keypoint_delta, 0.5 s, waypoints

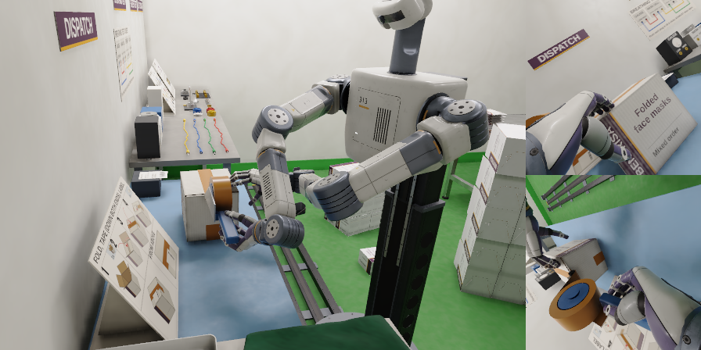R -76 511 916, -77 -18 61, 2 95 30, 16, tips 15 31 125, 21 64 126, 4 61 125, -12 56 121, -27 58 109. L -55 554 1180, -68 72 11, 71 69 -12, 84, tips 15 3 124, 21 -96 126, 4 -97 125, -12 -97 122, -27 -96 107. Base. Camera 702, 1 38 92, 100 -3 0

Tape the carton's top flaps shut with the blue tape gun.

R496512498501513503500484494t494530487i499481493m501492497r501495498l500500500 L496506500497493501515519498t500500500i501508501m500511500r500501499l500499499 B500500500
